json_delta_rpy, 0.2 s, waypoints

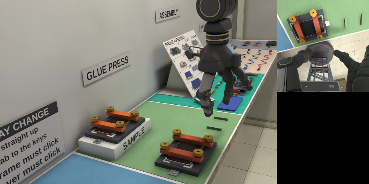R 497 53 1011, 1 -6 -100, 7 -100 6, 66, tips 0 -46 176, 30 125 157, 0 44 178, -30 125 157. Base. Camera 33 704 1334, 74 -58 -34, -64 -77 -7

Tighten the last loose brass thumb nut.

{"arm": {"position": {"x": -11.7, "y": -4.1, "z": 23.9}, "rotation": {"roll": -0.1, "pitch": 0.5, "yaw": 0.0}, "grip": 0.58, "thumb": {"thumb_x": 0.0, "thumb_y": -12.0, "thumb_z": 0.0}, "index": {"index_x": 0.0, "index_y": 0.3, "index_z": -0.3}, "middle": {"middle_x": 0.0, "middle_y": 12.0, "middle_z": 0.0}, "ring": {"ring_x": 0.0, "ring_y": 0.1, "ring_z": -0.1}}, "base": {"forward": 0.2, "left": 0.0, "turn_left": 0.0}}
